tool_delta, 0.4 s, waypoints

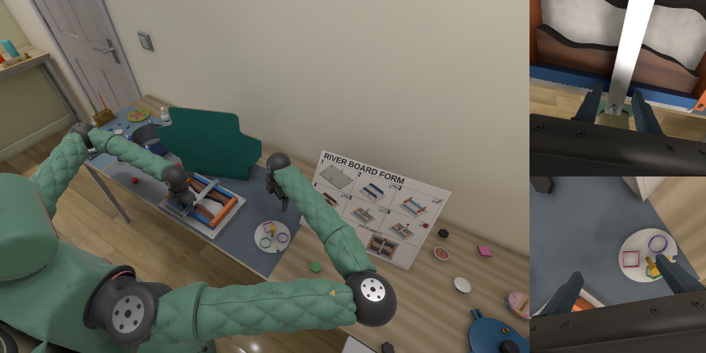R 45 886 655, 0 100 0, 48 0 -88, 105. L -349 965 670, 0 100 0, 84 0 -55, 43. Base. Camera 1039, -1 75 66, 100 1 0

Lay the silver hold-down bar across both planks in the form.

R500500500 L530493450500510492540
